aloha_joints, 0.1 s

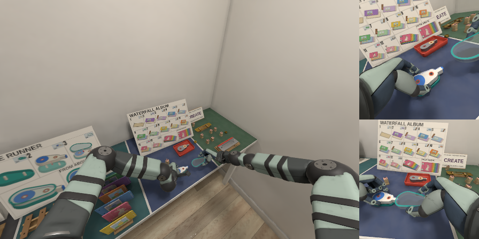R joints 93 41 45 89 -9 -11 -35, 544 -99 79, -20 68 -71, 96 28 0, 25, tips 13 10 105, 12 57 106, 5 37 53, -8 36 47. L joints 83 18 62 103 46 59 22, 504 23 23, 25 -43 -87, -88 -47 -2, 20, tips 13 -16 104, 13 -60 105, 6 -38 52, -8 -36 47. Torso joints 764. Base. Camera 141 3 707, 78 4 -63, 5 -100 0
[1.452, 0.310, 1.076, 1.805, 0.798, 1.029, 0.383, 0.25, 0.013, -0.016, 0.104, 0.013, -0.060, 0.105, 0.006, -0.038, 0.052, -0.008, -0.036, 0.047, 1.631, 0.714, 0.779, 1.552, -0.149, -0.192, -0.605, 0.31, 0.013, 0.010, 0.105, 0.012, 0.057, 0.106, 0.005, 0.037, 0.053, -0.008, 0.036, 0.047, 0.764, 0.000, 0.000, 0.000]

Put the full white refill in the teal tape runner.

[1.449, 0.307, 1.061, 1.797, 0.772, 1.029, 0.371, 0.06, 0.014, -0.029, 0.101, 0.014, -0.047, 0.102, 0.006, -0.038, 0.053, -0.008, -0.036, 0.047, 1.631, 0.714, 0.779, 1.552, -0.149, -0.192, -0.605, 0.13, 0.013, 0.024, 0.103, 0.014, 0.045, 0.102, 0.005, 0.037, 0.053, -0.008, 0.036, 0.047, 0.764, 0.000, 0.000, 0.000]
